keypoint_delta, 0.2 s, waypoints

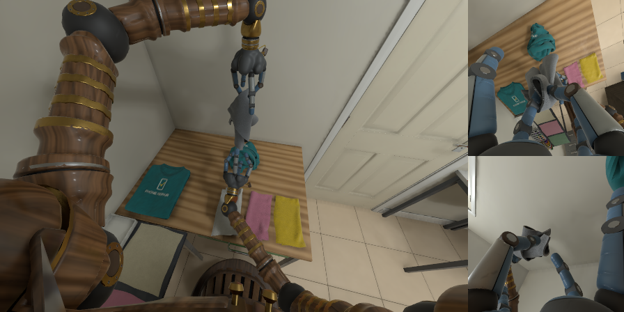R 33 632 553, 20 -47 86, -97 0 23, 38, tips 0 -29 179, 144 0 159, 0 29 179, -146 0 158. L 56 345 643, 0 100 0, 99 0 11, 1, tips 0 12 178, 115 0 177, 10 -9 179, -116 0 177. Base. Head 11 49. Camera 1673, 0 76 65, 100 0 0

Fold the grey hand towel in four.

R501494511498500500507500498t500500500i502500498m500500500r500500500 L500500500496499499505499500t500487492i500500500m490523486r500500500
